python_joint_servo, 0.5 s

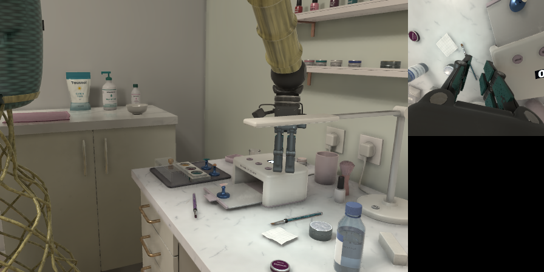R joints 106 54 40 96 94 60 -101, 706 -464 135, -8 -11 -99, 66 73 -14, 29. Torso joints 798. Camera 127 -1118 394, 46 86 -22, 88 -47 1
arm.servo_j([1.843, 0.939, 0.693, 1.667, 1.645, 1.042, -1.765])
arm.gripper.move(0.029)
torso.move(0.798)

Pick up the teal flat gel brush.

arm.servo_j([1.801, 0.922, 0.685, 1.589, 1.578, 0.980, -2.372])
arm.gripper.move(0.026)
